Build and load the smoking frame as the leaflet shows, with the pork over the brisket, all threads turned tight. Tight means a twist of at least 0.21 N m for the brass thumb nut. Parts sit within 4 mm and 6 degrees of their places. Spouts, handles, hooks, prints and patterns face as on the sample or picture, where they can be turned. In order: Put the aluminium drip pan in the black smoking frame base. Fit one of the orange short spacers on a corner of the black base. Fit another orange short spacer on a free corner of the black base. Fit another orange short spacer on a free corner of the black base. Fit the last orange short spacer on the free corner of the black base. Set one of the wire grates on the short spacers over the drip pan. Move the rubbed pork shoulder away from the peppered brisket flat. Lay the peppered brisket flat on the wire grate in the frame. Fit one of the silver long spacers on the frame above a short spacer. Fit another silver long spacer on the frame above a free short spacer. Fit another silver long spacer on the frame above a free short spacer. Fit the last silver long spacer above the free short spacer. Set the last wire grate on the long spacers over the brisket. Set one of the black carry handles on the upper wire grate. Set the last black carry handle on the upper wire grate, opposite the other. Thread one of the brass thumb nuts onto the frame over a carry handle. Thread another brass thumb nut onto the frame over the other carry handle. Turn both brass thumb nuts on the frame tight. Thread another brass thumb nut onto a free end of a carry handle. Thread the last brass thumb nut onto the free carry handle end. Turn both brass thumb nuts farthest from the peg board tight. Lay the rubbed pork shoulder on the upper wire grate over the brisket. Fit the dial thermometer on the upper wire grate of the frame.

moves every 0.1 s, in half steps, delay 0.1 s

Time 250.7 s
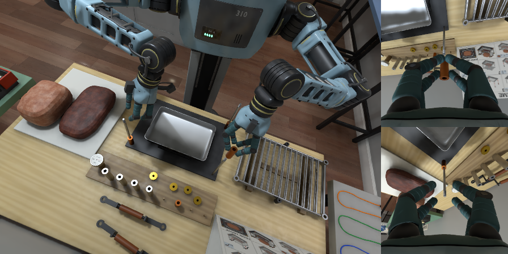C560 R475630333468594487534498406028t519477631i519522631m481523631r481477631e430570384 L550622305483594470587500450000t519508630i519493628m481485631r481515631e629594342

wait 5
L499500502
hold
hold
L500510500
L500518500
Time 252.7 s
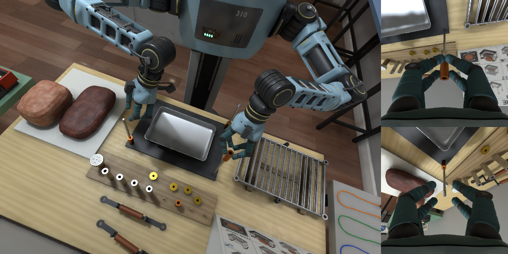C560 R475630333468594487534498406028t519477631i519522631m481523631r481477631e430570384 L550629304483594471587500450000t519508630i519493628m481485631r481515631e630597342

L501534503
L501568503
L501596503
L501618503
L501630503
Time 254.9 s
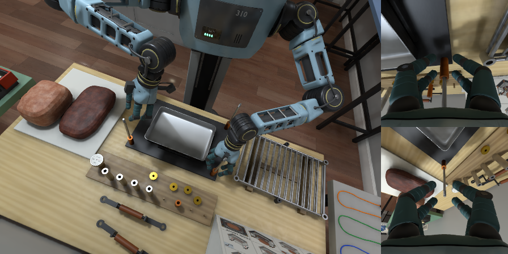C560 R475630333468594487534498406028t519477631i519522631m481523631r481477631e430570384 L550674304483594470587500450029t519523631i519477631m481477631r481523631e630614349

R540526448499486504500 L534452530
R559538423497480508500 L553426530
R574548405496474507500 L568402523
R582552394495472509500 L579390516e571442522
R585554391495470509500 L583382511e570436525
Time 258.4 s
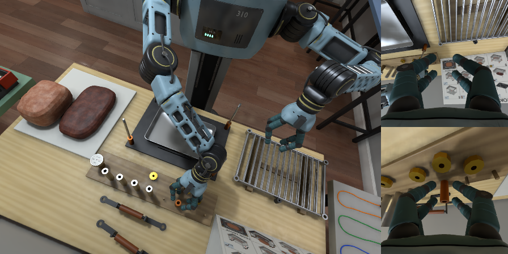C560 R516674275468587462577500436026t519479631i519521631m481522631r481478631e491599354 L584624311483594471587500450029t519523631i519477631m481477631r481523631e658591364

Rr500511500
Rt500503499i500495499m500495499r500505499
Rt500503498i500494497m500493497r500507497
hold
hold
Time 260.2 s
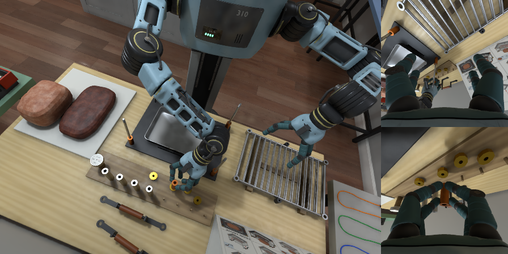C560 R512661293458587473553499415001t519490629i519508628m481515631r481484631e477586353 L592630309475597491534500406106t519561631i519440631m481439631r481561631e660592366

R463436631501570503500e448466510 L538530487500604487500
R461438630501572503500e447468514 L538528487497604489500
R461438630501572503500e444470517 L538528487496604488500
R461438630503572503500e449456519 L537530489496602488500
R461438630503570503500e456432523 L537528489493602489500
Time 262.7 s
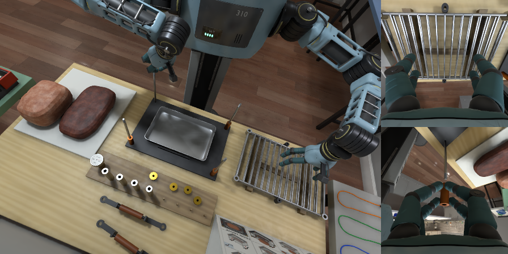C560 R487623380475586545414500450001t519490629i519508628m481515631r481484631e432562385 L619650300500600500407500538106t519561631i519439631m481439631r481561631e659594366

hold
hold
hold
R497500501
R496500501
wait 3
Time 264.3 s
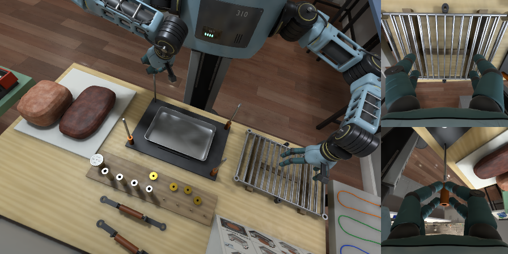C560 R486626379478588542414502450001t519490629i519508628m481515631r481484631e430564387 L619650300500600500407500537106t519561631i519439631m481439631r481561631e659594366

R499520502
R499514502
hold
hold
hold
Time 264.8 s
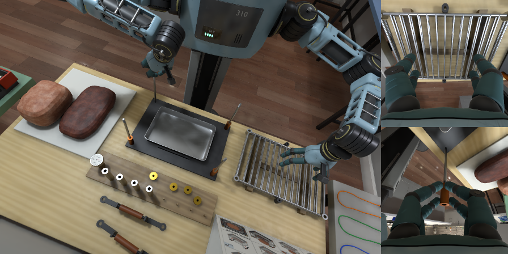C560 R486629379479589541414503450001t519490629i519508628m481515631r481484631e430566387 L619650300500600500407500537106t519561631i519439631m481439631r481561631e659594366

hold
R499514502
R499534502
R499568502
R499598502
R499618502
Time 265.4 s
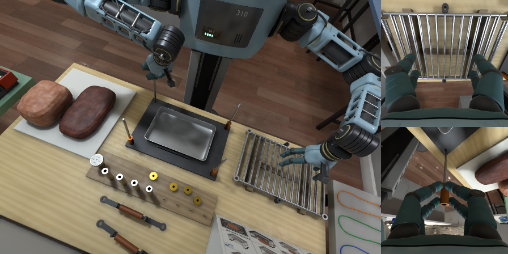C560 R486635379479589541414503450001t519490629i519508628m481515631r481484631e430569385 L619650300500600500407500537106t519561631i519439631m481439631r481561631e659594366

R499630502
R501634503e520550458
R501634504e522556461
R499626504e516568472
R499614504e513570479 Le497504497
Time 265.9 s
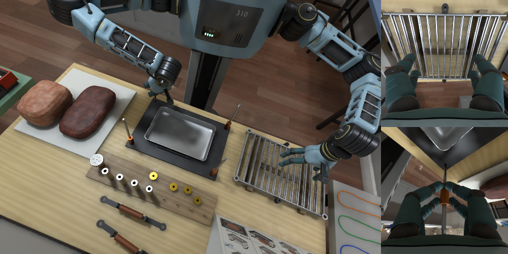C560 R486660379478588542413503450001t519490629i519508628m481515631r481484631e433580377 L619650300500600500407500537106t519561631i519439631m481439631r481561631e659594366

R499586504e508556488
R499558502
R499530502t500497500i500504501m500496498r500504498
Rt500491501i500510502m500503500r500498500
Rt500488502i500514503m500507501r500494501
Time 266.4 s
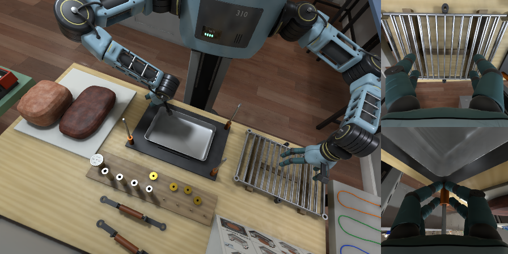C560 R486674379479588542414503450005t519488629i519510629m481516631r481484630e435587376 L619650300500600500407500537106t519561631i519439631m481439631r481561631e659595366

Rm500507500r500493500
Rm500505500r500495500
hold
hold
hold
R507492492 L501512504
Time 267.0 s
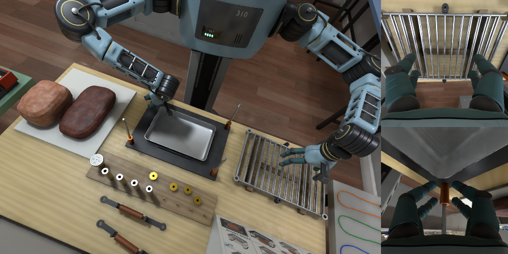C560 R486674379479589541414503450028t519478631i519522631m481523631r481478631e435587376 L619650300500600500407500537106t519561631i519439631m481439631r481561631e659595366

R511480480 L501528509500502500500
R508454469 L505558516
R499428464 L508582522e506510513
R487402464 L510604527
R475384468 L510610527499500502500
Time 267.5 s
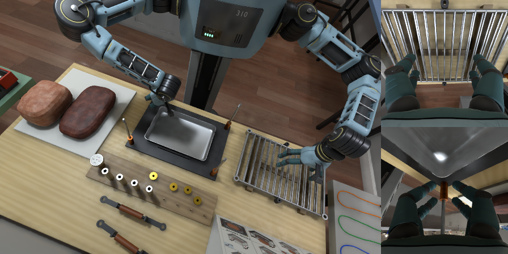C560 R487665374479589541414503450028t519478631i519522631m481523631r481478631e435583376 L620661303500600500408500538106t519561631i519439631m481439631r481561631e660597367

R465374472 L508600522
R460368474 L504578514
R456368475 L499552508
R451370475e477454549 L499530504t500495500i500504500m500505500r500495500
R434390478e475466555
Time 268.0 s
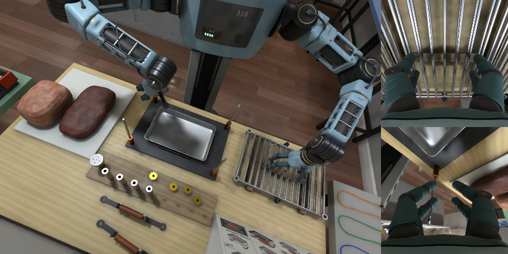C560 R481644369479589540414503450028t519478631i519522631m481523631r481478631e429574386 L620675305499600501408499538105t519561631i519439631m481439631r481561631e660600368

R411414481 L499506502t500496500i500504500m500505500r500495500
R389442490 Lt500499500i500501500m500501500r500499500
R375460502 Lt500486502i500521503m500521503r500478503
R374466517 Lt500472501i500542499m500542499r500457499
R381464528e472516596 Lt500465499i500552494m500553494r500447494
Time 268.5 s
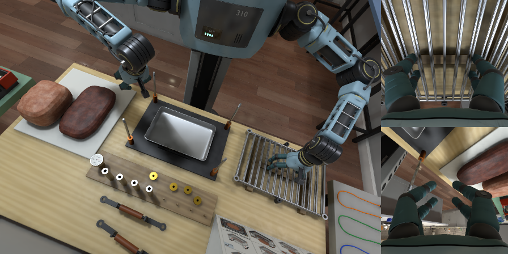C560 R463629366480589541414503450028t519478631i519522631m481523631r481478631e422574401 L620676305499600500408499538096t519556631i519444632m481444631r481556631e659600368

R403468531e480504584 Lt500468500i500549496m500550495r500451495
R427474528e492488563 Lt500472500i500545497m500546496r500455496
R456484519e496490539 Lt500474501i500542499m500543498r500458498
R477490511e497494520 Lt500476501i500540499m500540499r500461499
Re500496506 Lt500477501i500538499m500539499r500462499
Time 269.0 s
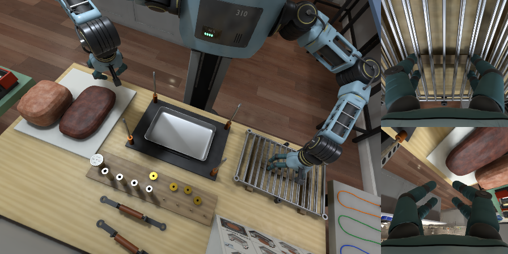C560 R447624370479589541414503450028t519478631i519522631m481523631r481478631e419574413 L620676305499600500408499538095t519554631i519444632m481444631r481555632e659600368

R497498503 Lm500538499r500463499
Lt500478502i500537500m500537500r500464500
Li500536500r500465500
Lm500536500
Lt500476501i500538499m500539499r500462499
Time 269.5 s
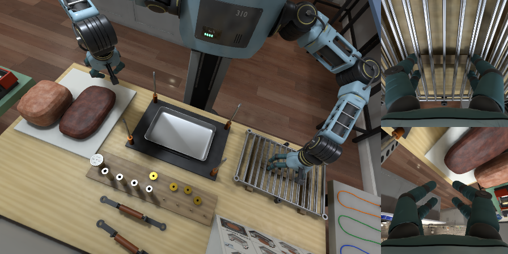C560 R446624370479589541414503450028t519478631i519522631m481523631r481478631e419574414 L620676305499600500408499538095t519555631i519444632m481444631r481555632e659601368

R492502499494506498500 L501488503
R482504496489512494500 L499468502i500539499m500540499r500461499
R463512490474528489500 L492432504
R443518487459544484500 L483394507
R423526483446560484500e499590599 L473362512
R411530481437568485500e511586607 L465346516
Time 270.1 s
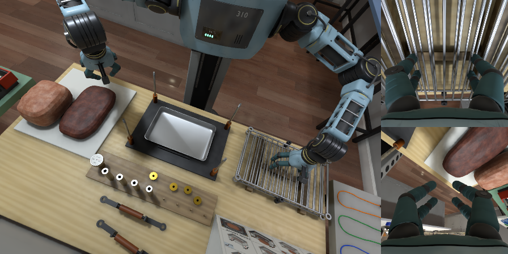C560 R441626368490595531407502463028t519478631i519522631m481523631r481478631e418584424 L619667305499600500408499538095t519555631i519444632m481444631r481555632e661597369

R406532479433574492500 L461340516
R404534478431576498500 L456344517500498500500m500539499r500462499
R408532480430574506500 L444350521
R414530480433570511500 L430358527500498500500
R428526482443558513500e542558571 L410376535e467476453
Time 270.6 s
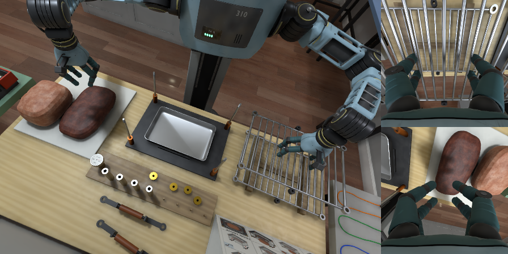C560 R424632362500599490400501510028t519478631i519522631m481523631r481478631e423598444 L611639308499600500407499537095t519555631i519444632m481444631r481555632e660592366

R445520488458544511500 L394394540500498500500e454480441
R467512491472528508500 L377422547e448484436
R484506497 L365446550e435486430
L358468554e429480430
L353482554e420466429
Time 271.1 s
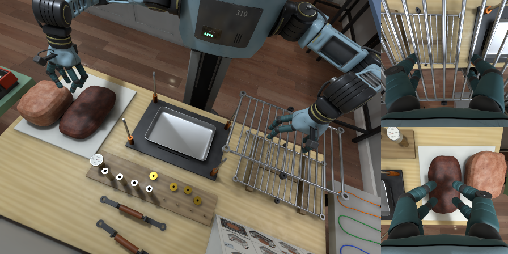C560 R415636359489594469406500533028t519478631i519522631m481523631r481478631e428604450 L590622316500600499407500536095t519555631i519444632m481444631r481555632e650589355

L353490556500498500500e413466431
R501498503499500502500 L352494558e401474435
L352496558e390484438
L352496558e386482445
L353496556501498503500e380468454
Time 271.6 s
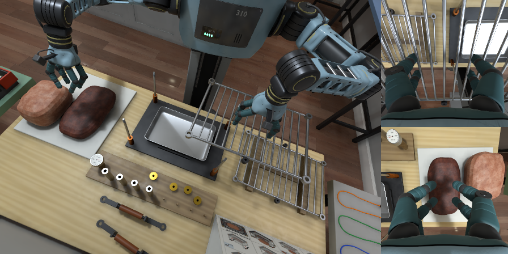C560 R415636359488594468406500534028t519478631i519522631m481523631r481478631e428604451 L562622326501600499406501535095t519555631i519444632m481444631r481555632e632584342

L353496556e369466463
L353498556e364474471
L353502556499498502500e363482482
L357512556
L364524554
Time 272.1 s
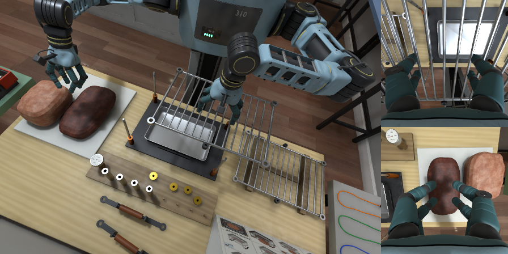C560 R415636359488594468406500534028t519478631i519522631m481523631r481478631e428604451 L533622336501600500406501534095t519555631i519444632m481444631r481555632e606579336

L395534543
L429540531
L463532517
hold
hold
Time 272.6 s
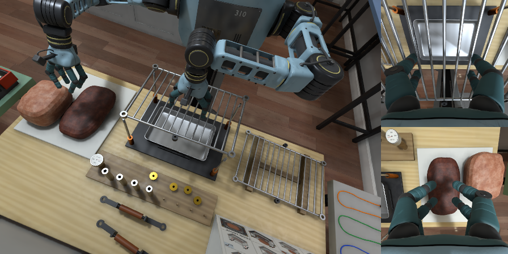C560 R415636359488594468406500534028t519478631i519522631m481523631r481478631e428604450 L516629342500600500406500534095t519555631i519444632m481444631r481555632e592581337

hold
hold
hold
hold
hold
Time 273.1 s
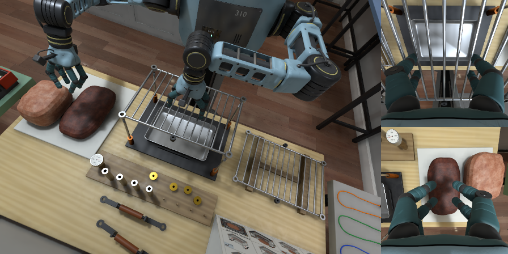C560 R415636359488594468406500534028t519478631i519522631m481523631r481478631e428604451 L516630342500600500406500534095t519555631i519444632m481444631r481555632e592581337

hold
R506498502 L506496502
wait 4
L503502499
L501512496499498502500
L501518496
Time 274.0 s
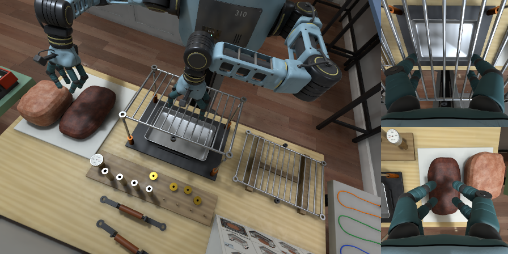C560 R416636359488594468406500534028t519478631i519522631m481523631r481478631e428604451 L516630342500600500406500534095t519555631i519444632m481444631r481555632e593582337

L503520499
L502518501
L503514503
L501508503
hold
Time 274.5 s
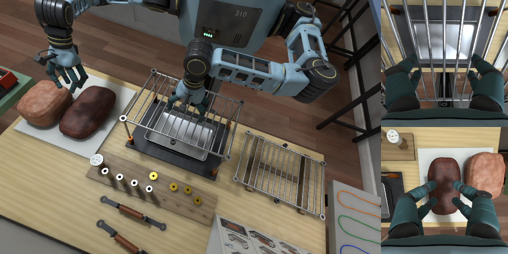C560 R416636359488594468406500534028t519478631i519522631m481523631r481478631e428604451 L516634341499600500406499533095t519555631i519444632m481444631r481555632e593584337

Lr500463499
hold
L504496501
hold
L504498501
L503510503
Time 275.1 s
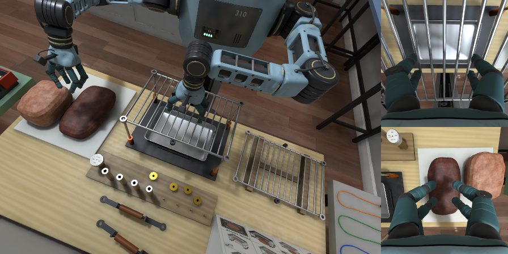C560 R416636359488594468406500534028t519478631i519522631m481523631r481478631e428604450 L516635341499600500406499534095t519555631i519444632m481444631r481555632e593584337

L503528503
L503550503
L502568501
L502580501
L502584501
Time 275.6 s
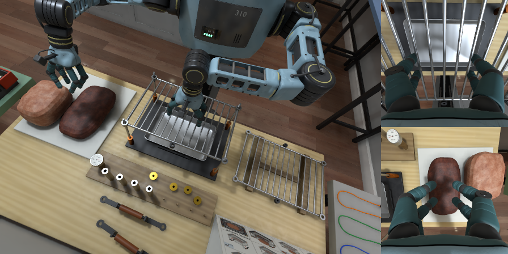C560 R416636359488594468406500534028t519478631i519522631m481523631r481478631e428604450 L516645341499600500406499534095t518555631i519444632m481444631r481555632e593588337

L503586503
L503586503
L503584503
L503578503
L503562503
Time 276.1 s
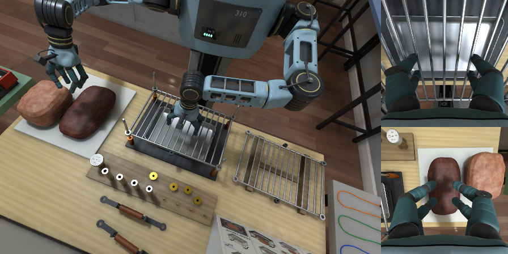C560 R416636359488594468406500534028t519478631i519522631m481523631r481478631e428604450 L516662341499600500406499534095t518555631i519444632m481444631r481555632e592596338

L504546501t500482502i500529501m500530501r500472501
Lt500494501i500510501m500510501r500491501
Lt500501500i500499500m500499500r500501500
Lt500503500i500497500m500497500r500503500
Lt500503500i500496500m500497500r500503500
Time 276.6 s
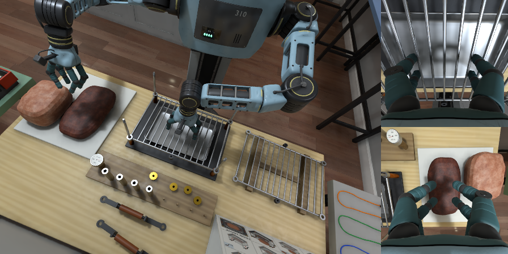C560 R416636359488594468406500534028t519478631i519522631m481523631r481478631e428604450 L516668341499600500406499534100t518558631i519442631m481442631r481558631e592599339

hold
Lt500502500i500500501
Li500501500m500499500r500501500
Li500500499r500501500
Rt500499500i500501500 Li500499499r500501500
Rt500489502i500512502m500511502r500489502
Rt500465501i500536501m500535501r500464501
Rt500446492i500558490m500554493r500446493
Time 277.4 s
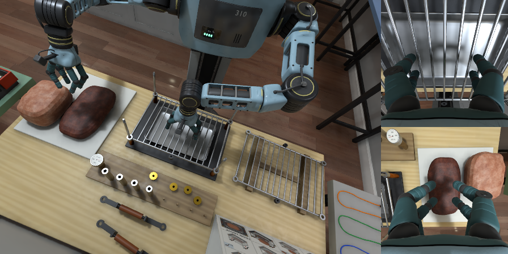C560 R416636359488594468406500534041t519471633i519528633m481528632r481472632e428604450 L516668341499600499406499533105t518561631i519439631m481439631r481561631e592599338

Rt500444480i500558481m500558481r500441481
Rt500463481i500541480m500542480r500458480
Rt500481487
Rm500509492
Rt500498498i500503497
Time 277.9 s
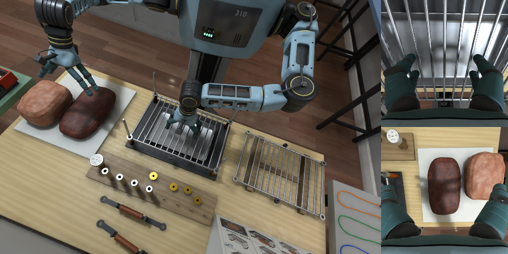C560 R416636359488594468406500534111t519406614i519593615m481593615r481407615e428604450 L516668341499600499406499533105t518561631i519439631m481439631r481561631e592599339

R503498503501500498500 L501496503
R505508504504500493500 L501484503
R507524504509498484500 L504466499
R511552504518496470500 L522444491
R515578505527494456500 L543426479
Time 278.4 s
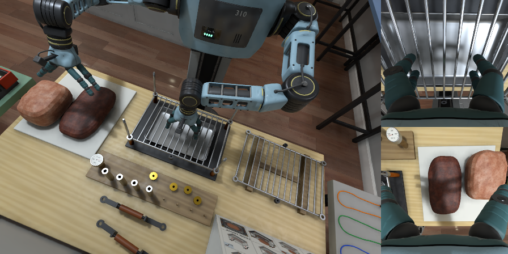C560 R416638359493595470406503533111t519406613i519594613m481594613r481406613e427603449 L516665341499600499406499533105t518561631i519439631m481439631r481561631e593597338

R518598508532494448500 L570418462
R518608508532494448500 L590416452
R515610507523496461500e473454453 L602416446
R508608507515498475500e477450456 L608414443
R504602506e481452462 L610414442
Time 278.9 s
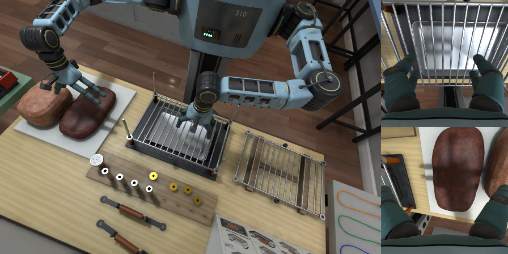C560 R420659361525596490409526533111t519406613i519594613m481594613r481406613e422596441 L532649332498600499406499533105t518561631i519439631m481439631r481561631e609589336

R503592505e485462463 L610414442
R508578501e488470466 L610416442
R515564499e490478467 L610416442
R525548494i500497503e492484472 L606418441
R535534491i500493506e493488477 L599422444
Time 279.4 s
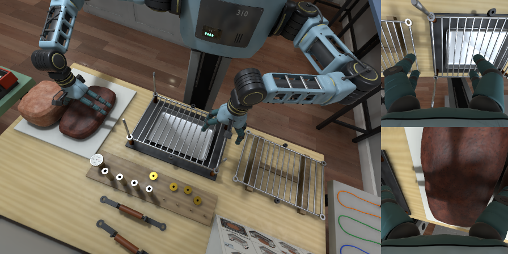C560 R421672360523597492409525533111t519406613i519600607m481594613r481406613e419590434 L551634322498600499406498533105t518561631i519439631m481439631r481561631e627582340

R539522490i500492507 L579434453
R541518491i500491508m500497503 L558450465
R536514493i500491508m500494506 L535470478
Ri500490508m500493507
Ri500489510m500491508 L510494495
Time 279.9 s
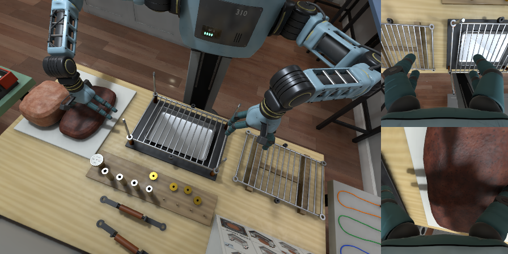C560 R425674359520598492408521534111t519406613i519599608m481599608r481406613e419589432 L563624315499600499406499534105t518561631i519439631m481439631r481561631e635579344

Ri500487510m500491508
Ri500486511m500491508
Ri500485511m500491507
Ri500486510
Rm500491506
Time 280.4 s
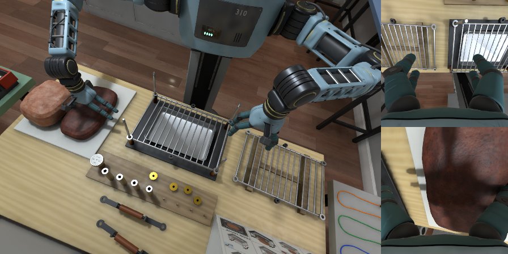C560 R426674358519598492408521534111t519406613i519596611m481595612r481406613e419588432 L564623315499600499406499533105t518561631i519439631m481439631r481561631e635579344

L503502497
hold
Rm500495503
Rm500496503
Rm500497502
hold
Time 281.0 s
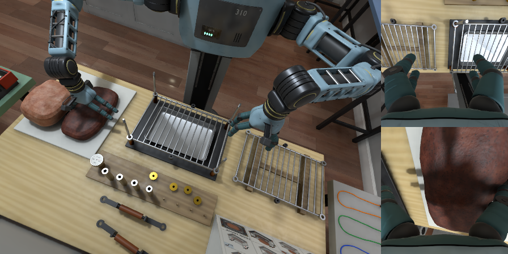C560 R426674358519598492408521534111t519406613i519594613m481593614r481406613e419589432 L564623314499600499406499533105t518561631i519439631m481439631r481561631e635579344

Rm500496503
hold
Rm500496503
hold
R518512502496498486500 L503502499
R514516503500498494500
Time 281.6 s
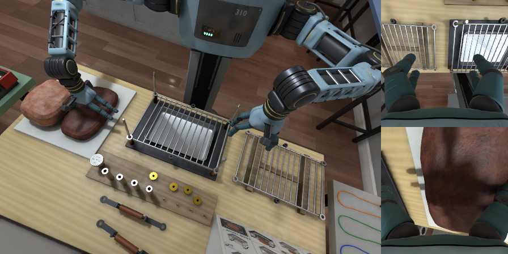C560 R426674358520598492408521534111t519406613i519594613m481594613r481406613e419589432 L564623314499600499406499533105t518561631i519439631m481439631r481561631e635579344

R504522506503498503500i500490507
R492532510508500520500 L503500499
R485538514512500527500
R485540514511500525500
R488538511507500517500
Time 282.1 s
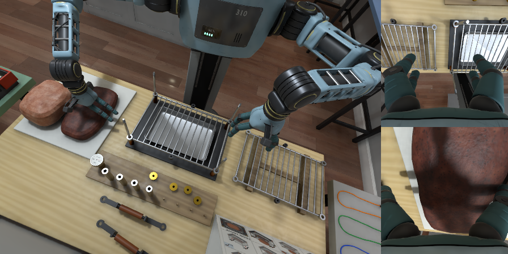C560 R423677360504600498406505534111t519406613i519594613m481592614r481406613e418588428 L565624314499600500406499533105t518561631i519439631m481439631r481561631e635579344

R495536509m500499501
R499532508t500506505i500497503m500493505r500505504
R502524507t500506504i500499501m500494504
Rt500505504i500499501m500494504
R503512505t500505503m500500501r500503501
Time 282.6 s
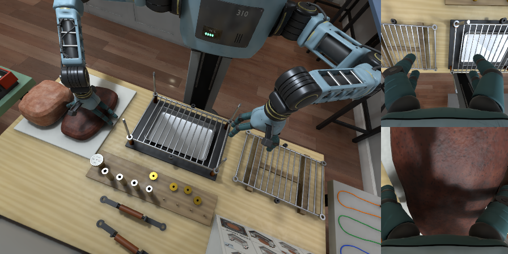C560 R421681360494600501406494533111t519411617i519598609m481590616r481410617e418588426 L565624314499600499406499533105t518561631i519439631m481439631r481561631e635579344

Rt500506503m500501499r500503501
Ri500495505r500504502
R502508507t500505503m500500499r500506503
R502506507t500506504m500501499r500506503
Rr500505503
